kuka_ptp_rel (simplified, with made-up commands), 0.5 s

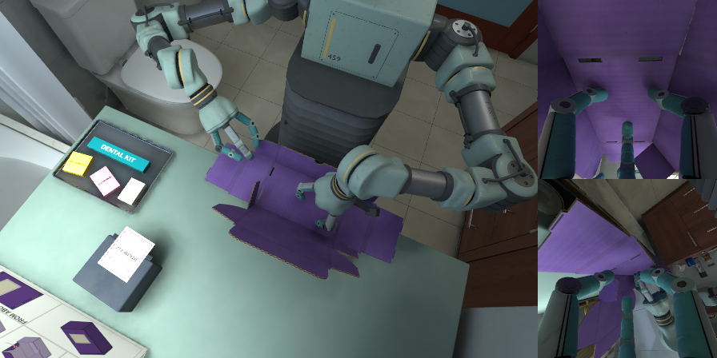R joints 59 63 -46 126 -99 72 109, 439 -155 64, 25 74 -62, -40 66 63, 43, tips 0 -30 146, 26 15 146, -26 15 147. L joints 92 26 -82 100 -118 107 66, 487 52 22, -1 -18 -98, 90 43 -9, 64, tips 0 41 147, 34 -20 146, -35 -20 147. Torso joints 250. Base. Camera 770 7 745, -38 -11 -92, -38 93 4

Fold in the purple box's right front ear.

R: PTP_REL {A1 -3.77, A2 -1.49, A3 1.16, A4 11.12, A5 -6.95, A6 -6.55, A7 35.82}
R: GRIP(44.1)
L: PTP_REL {A1 -0.07, A2 0.05, A3 -0.03, A4 -0.25, A5 0.06, A6 -0.07, A7 -0.27}
L: GRIP(76.2)
L: SET_thumb({thumb_x 0.0, thumb_y -2.0, thumb_z -0.5})
L: SET_index({index_x 1.1, index_y 1.1, index_z -0.5})
